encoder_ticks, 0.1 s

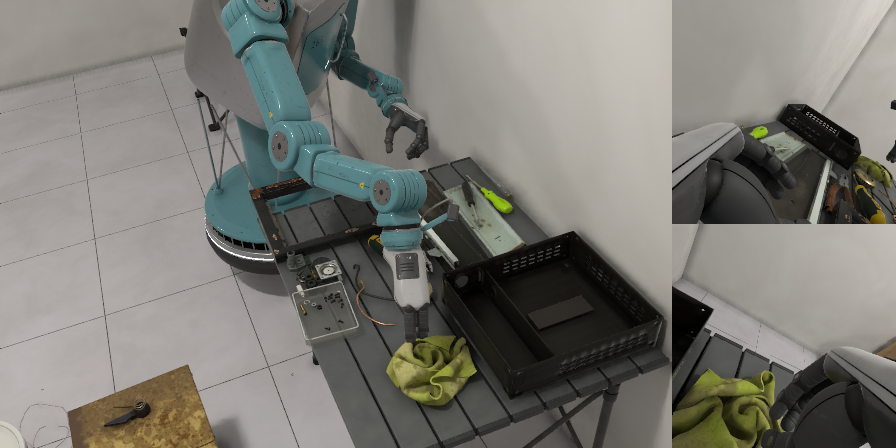R joints 68 36 6 56 -1 -75 43, 669 -631 91, 2 2 -100, 39 -92 -1, 10, tips 15 36 123, 21 61 124, 4 61 125. L joints 9 2 -39 111 23 -24 45, 440 -126 73, 3 -95 -31, -100 -3 0, 32, tips 15 -23 124, 21 -70 126, 4 -70 125. Torso joints 14. Camera 947 -1327 906, -39 68 -62, 90 43 -10
2820,2457,2122,2683,2037,1192,2539,10,15,36,123,21,61,124,4,61,125,2147,2068,1607,3314,2305,1779,2561,32,15,-23,124,21,-70,126,4,-70,125,14

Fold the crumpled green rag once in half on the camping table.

2868,2416,2099,2618,1949,1184,2670,18,15,30,124,21,64,126,4,64,125,2147,2068,1606,3314,2306,1780,2561,32,15,-23,124,21,-70,126,4,-71,125,14
